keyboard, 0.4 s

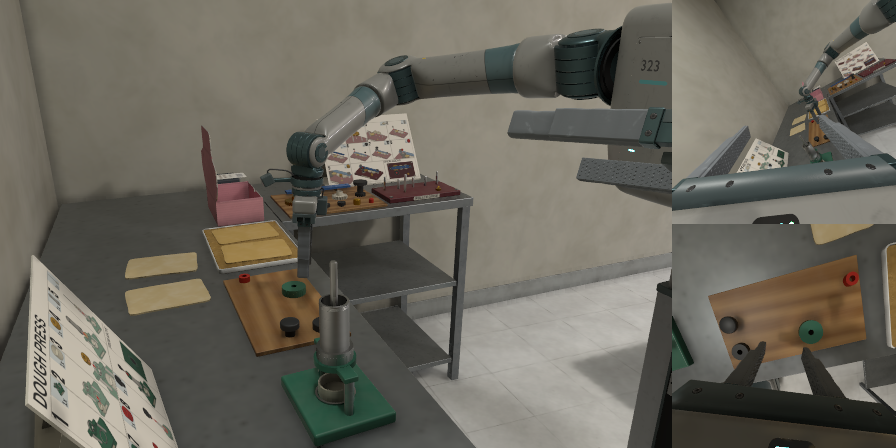R -76 477 1106, -6 100 -2, 2 3 100, 67. L 220 106 526, -61 7 79, 73 44 52, 128. Base. Camera 583, 0 33 95, 100 1 0

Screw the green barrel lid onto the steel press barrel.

R> a22 f25 w42 i1 e4 l2
